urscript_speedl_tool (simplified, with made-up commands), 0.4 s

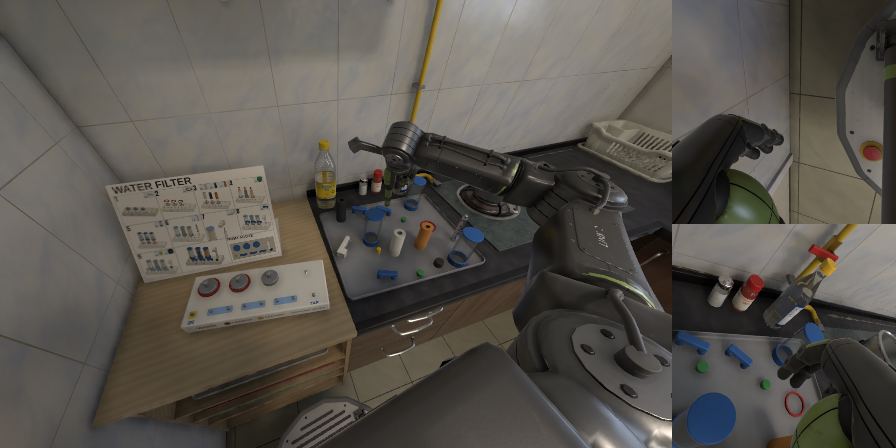R 159 395 522, 3 100 -1, 38 0 92, 72, tips 15 3 124, 24 90 125, 6 90 125, -10 40 66, -21 39 60. L -236 956 -185, 54 61 -59, 69 -71 -10, 96, tips 15 12 123, 21 -106 124, 4 -106 125, -13 -107 122, -28 -104 102. Base. Head -25 45. Camera 1443, 0 71 71, 100 0 0

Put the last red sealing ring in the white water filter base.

right: speedl(in_tool([-0.162, 0.173, 0.036, -0.01, -0.01, 0.68]), a=5)
right: rq_move(63)
right: set_thumb([0.000, 0.000, 0.000])
right: set_index([0.000, 0.000, 0.000])
right: set_middle([0.000, 0.000, 0.000])
right: set_ring([0.000, 0.000, 0.000])
right: set_little([0.000, 0.000, 0.000])
left: speedl(in_tool([0.000, 0.001, 0.000, 0.00, 0.00, 0.00]), a=5)
left: rq_move(0)
left: set_thumb([0.000, 0.000, 0.000])
left: set_index([0.000, 0.000, 0.000])
left: set_middle([0.000, 0.000, 0.000])
left: set_ring([0.000, 0.000, 0.000])
left: set_little([0.000, 0.000, 0.000])
set_base([0.000, 0.000, 0.000])
set_head([0.00, 0.00])
